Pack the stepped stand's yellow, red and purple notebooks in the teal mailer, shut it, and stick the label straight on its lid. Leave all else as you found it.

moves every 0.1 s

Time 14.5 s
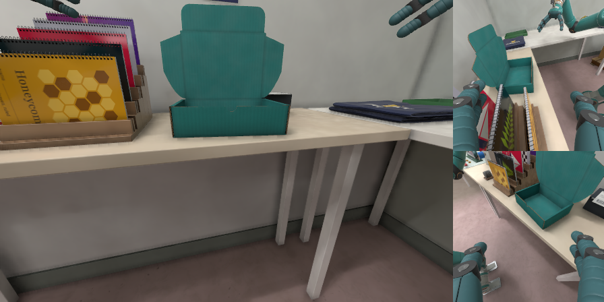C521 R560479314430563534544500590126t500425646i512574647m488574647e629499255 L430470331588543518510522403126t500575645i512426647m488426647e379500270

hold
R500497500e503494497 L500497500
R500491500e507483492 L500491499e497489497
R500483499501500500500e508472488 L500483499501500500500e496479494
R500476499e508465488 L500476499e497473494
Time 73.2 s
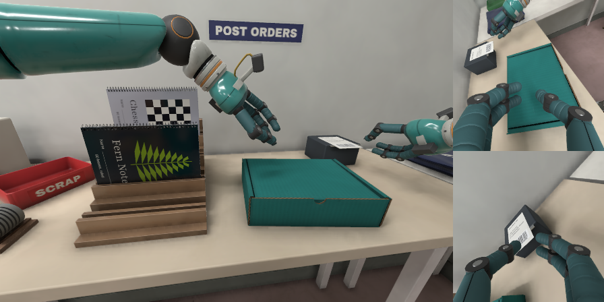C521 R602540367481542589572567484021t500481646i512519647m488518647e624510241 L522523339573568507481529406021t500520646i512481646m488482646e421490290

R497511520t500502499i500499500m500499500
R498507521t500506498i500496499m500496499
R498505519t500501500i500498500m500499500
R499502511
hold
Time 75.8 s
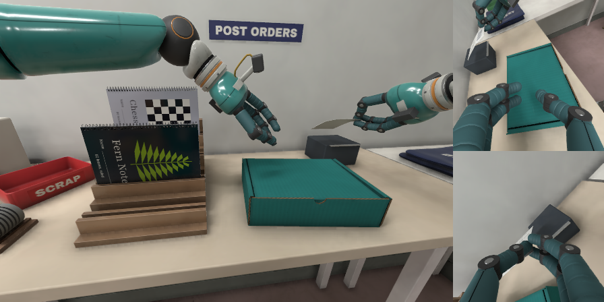C521 R585522363484542589572567481000t500497644i512507646m488506646e620513244 L523524339573568506481529406021t500520646i512481646m488482646e421490290

R466502464500503500500t500506497i500496498e471550482
R465503464500503500500t500507497i500496498m500494497e463548483
R464503464500502500500t500508496i500495498m500493497e456546484
R464503464500502500500t500508496i500494498m500492496e450543484
R464505464500503500500e445540483
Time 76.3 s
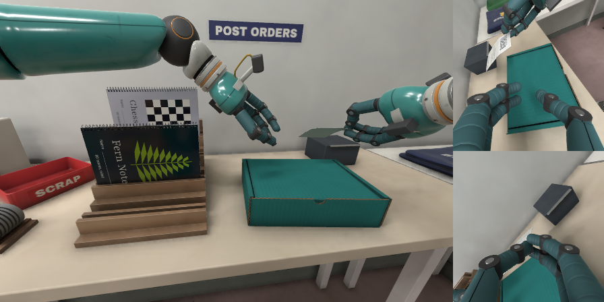C521 R567523343489542590571567477000t500498643i512505645m488505646e599539235 L522524339573568507481529406021t500520646i512481646m488482646e421490290

R465503465t500508496m500491496e443534482
R470502470500502500500e456522484
R476501477e468513487
R486501487t500506497i500496498m500493497e481507493
R496502496499500500500t500503499i500499500m500496499e493502498
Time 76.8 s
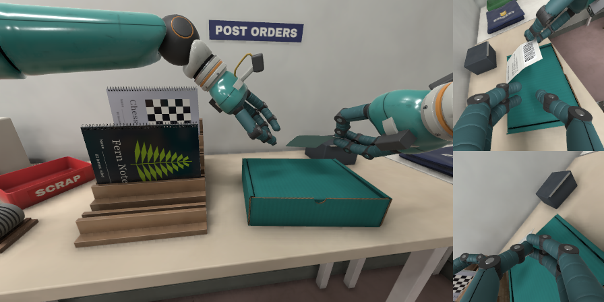C521 R555523330492542590570567475000t500498643i512505645m488505646e578550227 L523523339573568506481529406021t500520646i512481646m488482646e421490290

Rt500502500m500497499
R500499501500500500500
Rt500503499
R498502500
R494509497
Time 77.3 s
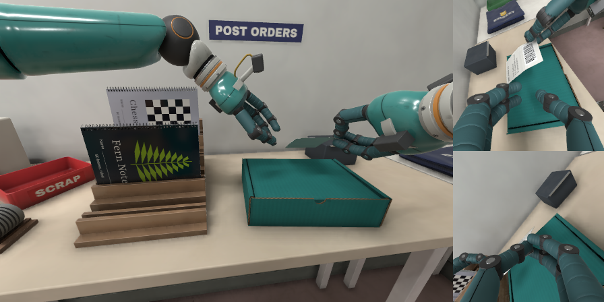C521 R554524330492542590570567475000t500498644i512506646m488505646e578550226 L522524339573568507481529406021t500520646i512481646m488482646e421490290

R489517495500501501500
R489520495
R492519496
R496517496498500500500e500502490
R499515496496500500500
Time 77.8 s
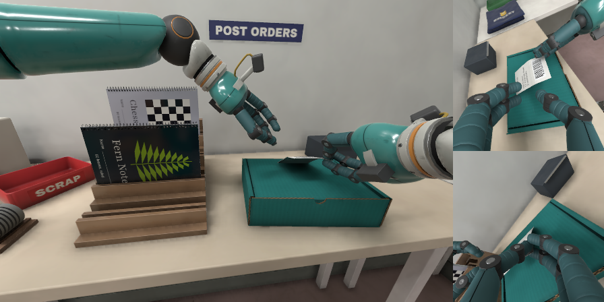C521 R550534328492544590569567473000t500498644i512506646m488505646e574553219 L523523339573568507481529406021t500520646i512481646m488482646e421490290

R500514496494500500500
R500514496493500500500
R500514497494500500500
R500513498494500500500
R500508498496500500500
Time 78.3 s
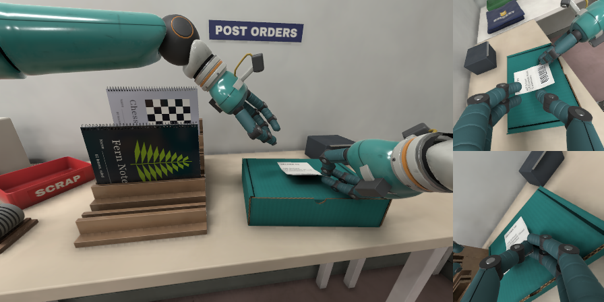C521 R550541326493553584569564466000t500498644i512506646m488505646e573553218 L523523339573568507481529406021t500520646i512481646m488482646e421490290

hold
hold
hold
hold
L513505502500500502500
L527511505500500505500
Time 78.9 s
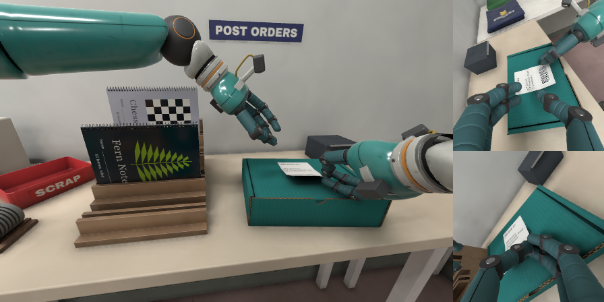C521 R550542326493554584569563465000t500498644i512506646m488505646e573553218 L525524339572569507481529406021t500520646i512481646m488482646e423490291

L538515506500500508500
L542517507500500509500
R500500500 L540518506500500508500
L534518506500500507500
L522519504
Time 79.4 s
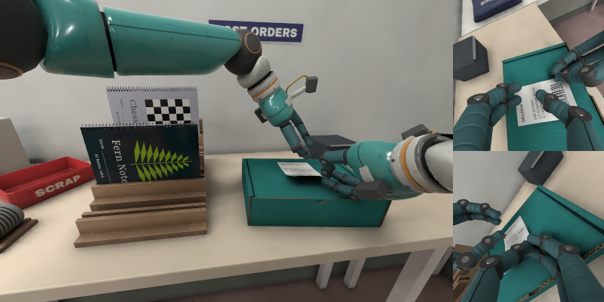C521 R550542326493554584569563465000t500498644i512506646m488505646e573553218 L545534343562579505477525406021t500520646i512481646m488482646e451488293

Rm500497499 L510521502501500502500
Rt500501500i500499500m500499500 L501522501
R500500500499500500500t500499500i500501500m500501500 L500519500e503506498
R499498501494500501500t500498500i500502500m500502500 L499512500
R497496502489500501500t500496500i500504500m500503499e500494527
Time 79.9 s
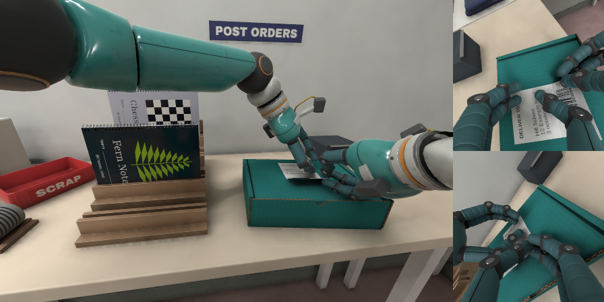C521 R550542326492557582569562463000t500497644i512507646m488508647e573552221 L548542343561579506476525406019t500518644i512481646m488482646e456490291

R497495503486500500500t500495500i500505500m500503499
R497494502485500500500t500486500i500512500m500510498 Lt500503502
R497496500485500501500t500487500i500509500m500511498
R498497498485500501500t500490501i500506501m500509498 Lt500503502
R500497494487500500500m500506498 Lt500503502
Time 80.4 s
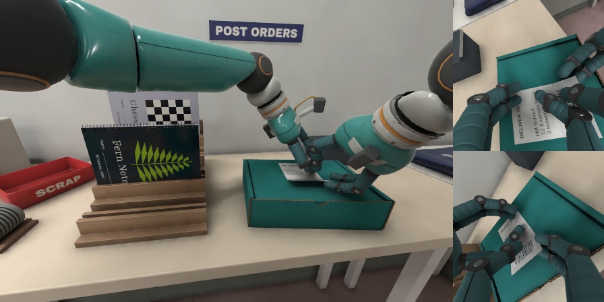C521 R548541327492575566569552450019t500483645i512518646m488519647e571548238 L548542343561579505476524406019t500518645i512481646m488482646e456490291

R500497491490500500500t500497501 Lt500503502
R500498488493500500500
R501497487495500500500m500501499
R501497490
Rm500500499 L497510504
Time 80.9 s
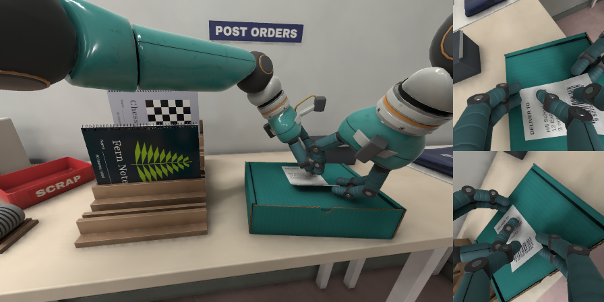C521 R548540322491583555569545443024t500480646i512519647m488522646e569546241 L548542343561579505476524406022t500520646i512481646m488482646e456490291

hold
Rm500498500
Rm500497501
Lt500505502
R501501503
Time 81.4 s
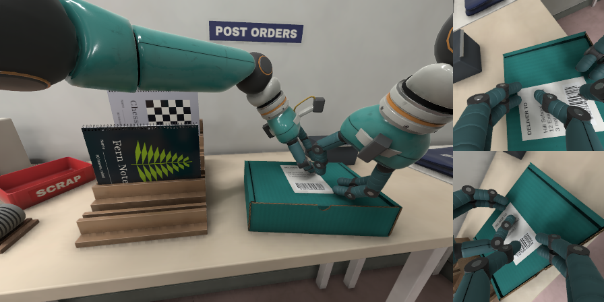C521 R548540321492583554569544443023t500480646i512519647m488520646e569546242 L548542343561579505476524406018t500517645i512481646m488482646e457490291

Lt500506502
hold
Lt500507502
hold
Lt500508503
R504495497e506499502
R512485490501498500500 Lt500508503
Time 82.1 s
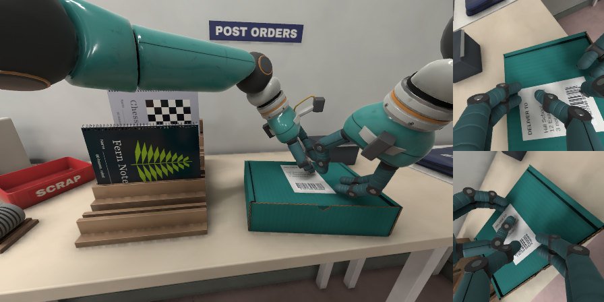C521 R549539321492583554569544443022t500480646i512519647m488519647e570546242 L548542344561579506476525406019t500518645i512481646m488482646e457490291

R518481485503494500500t500492500i500508500m500508500 L499503499t500511503i500498500m500498500
R520484484505489500500t500486500i500514500m500514500 L499494496
R520488484507485499500 L500490485500501501500t500512502m500498500
R519490484508484499500e527501479 L502492468500502500500t500505500
R519491485508484500500e534498476 L503502464500502500500t500496499
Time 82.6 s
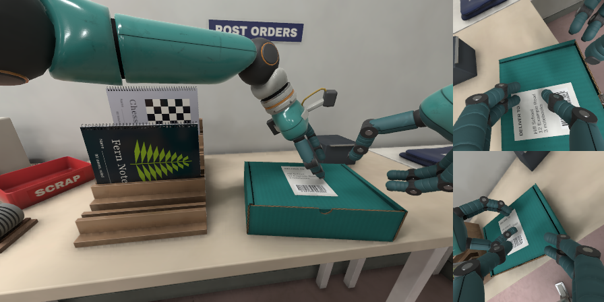C521 R560530311478576561581549467049t500466646i512532647m488533647e581546235 L548539334560580505475525407032t500529647i512480647m488480647e451489292

R520492485507484500500e538495474 L502512475t500493498
R520493485507484500500e539493472 L501514487500501500500
R519492486508484500500e537491470
R518492486507484500500e534489470 L496501499
R518492487507485500500e527489474 L490493501
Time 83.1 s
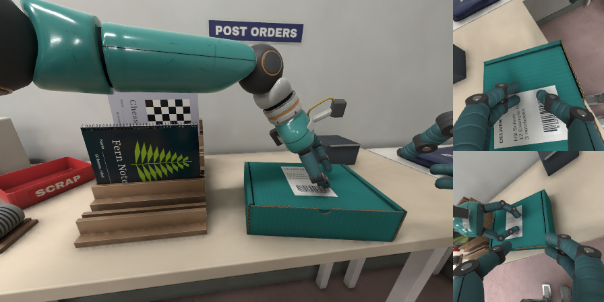C521 R570525303460568562586551500050t500466646i512533647m488533647e601542220 L547542329560580504474525407024t500521645i512480647m488480647e447491292

R513495490505489500500e515494482 L486494502t500501501
Re505498492 L486505501
L490511501
R500501501500500500500 L495507500
R500501500 L497501502
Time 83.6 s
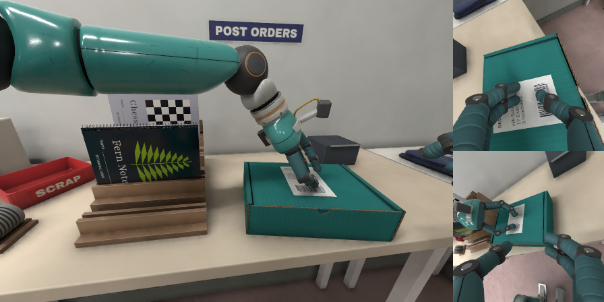C521 R572524301456566561586551508050t500466646i512533647m488533647e606540216 L543542329560580504474525407023t500520645i512480647m488480647e441492292

L499493505
L500490513t500502501
L502493523t500501500
L502503523
L501511514
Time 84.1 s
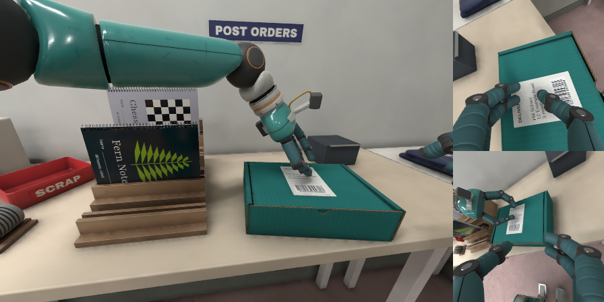C521 R572524301456566561586551507050t500466646i512533647m488533647e605540215 L543540337560580504473525407025t500522646i512480647m488480647e446490292

L500513506
hold
L496501501
L490493501
L485494501t500502501
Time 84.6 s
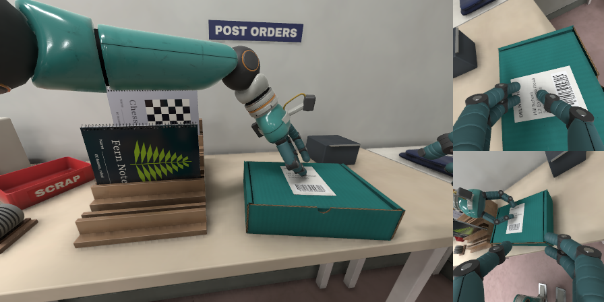C521 R572524301456566561586551507050t500466646i512533647m488533647e605540215 L541541339560580504474525407024t500521645i512480647m488480647e445491292

L485504501
R500500500 L489511500e491504500
L496507500e496501500
L498501499t500501500e497499501
L498494497e496496501
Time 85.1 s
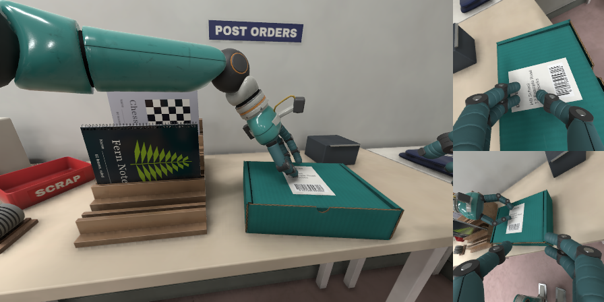C521 R572524301456566561586551507050t500466646i512533647m488533647e605540216 L537542339560580504474525407023t500520645i512480647m488480647e441491292

L499490489t500502501e491495501
L500492478e485496500
L499504476
L499512485
L500513494
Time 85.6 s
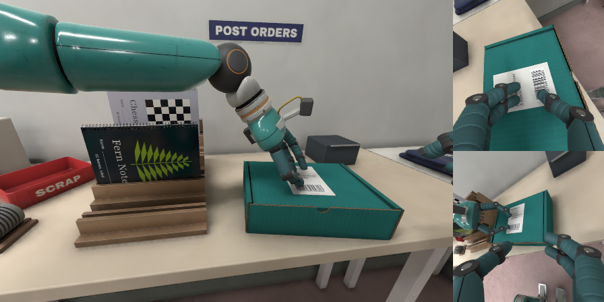C521 R572524301456566561586551507050t500466646i512533647m488533647e606540216 L536542330560580505474525407024t500521645i512480647m488480647e435491292

hold
L500499499t500501500
L499488499
L493478494501498499500t500511500i500492500m500492500
L483477484502496499500t500513500i500487500m500487500
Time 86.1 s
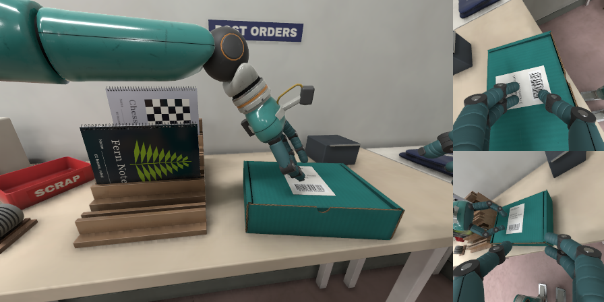C521 R572524301456566561586551507050t500466646i512533647m488533647e605540216 L534536327560579507476526407033t500526645i512476647m488476647e432489292

L473481475502494499500i500489500m500489500
L468483469503492499500
L466484467503491498500e455487489
L465484466503492498500e457488487
L468485468502493499500
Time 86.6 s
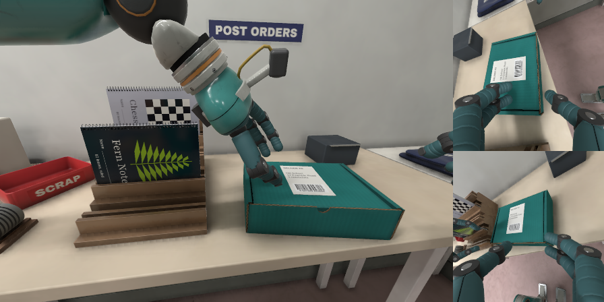C521 R572524301456566561586551507050t500466646i512533647m488533647e606540216 L516526310561577521491532406049t500534645i512467647m488467647e409483287

L474488473502494499500
L483491482501496499500
L492497492500498500500
hold
hold
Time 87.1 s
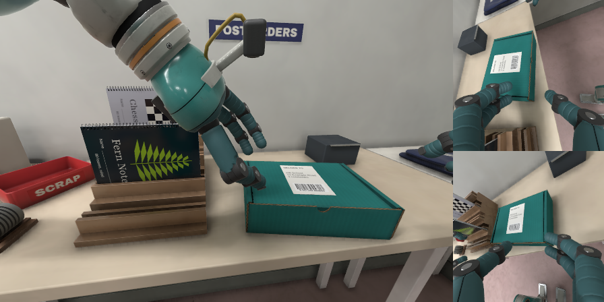C521 R572524301456566561586551507050t500466646i512533647m488533647e606540216 L509523304560576525496534406050t500534645i512467647m488467647e400482283

hold
hold
hold
R500500498
hold
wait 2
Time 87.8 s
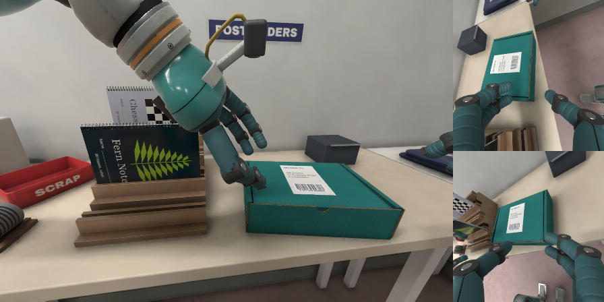C521 R572524301456566561586551507050t500466646i512533647m488533647e606540215 L509523304560576525496534406050t500534645i512467647m488467647e400482283

hold
hold
hold
hold
hold
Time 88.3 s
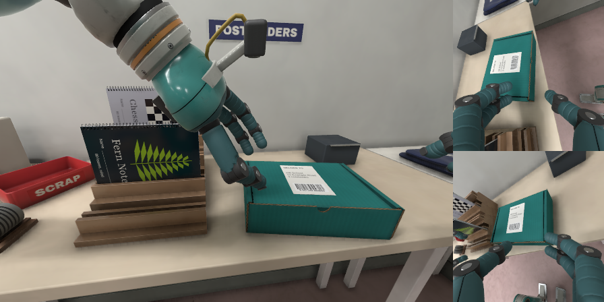C521 R572524301456566561586551507050t500466646i512533647m488533647e606540215 L509523304560576525496534406050t500534645i512467647m488467647e400482283

hold
hold
hold
hold
hold
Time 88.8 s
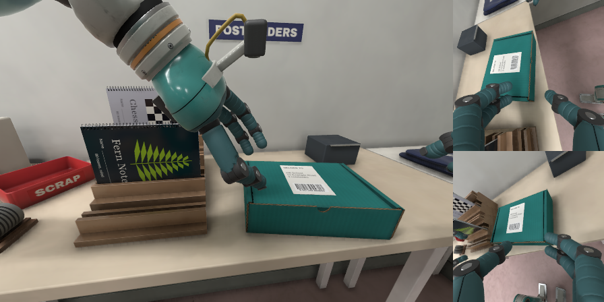C521 R572524301456566561586551507050t500466646i512533647m488533647e606540215 L509523304560576525496534406050t500534645i512467647m488467647e400482283

done
